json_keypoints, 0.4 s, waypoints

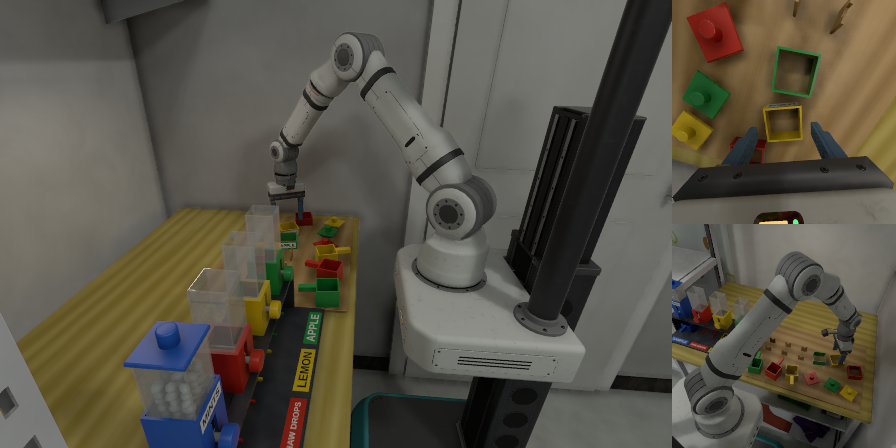R 503 -342 67, -1 0 -100, 90 44 -1, 75. Base. Camera 275 688 549, 6 -90 -43, -100 -8 2
{"arm": {"points": [503.8, -342.5, 186.9, 460.2, -363.0, 67.1, 545.5, -321.1, 66.6]}, "base": [0.0, 0.0, 0.000]}

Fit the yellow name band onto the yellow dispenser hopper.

{"arm": {"points": [503.4, -343.2, 155.4, 462.8, -362.1, 35.6, 541.9, -323.2, 35.1]}}
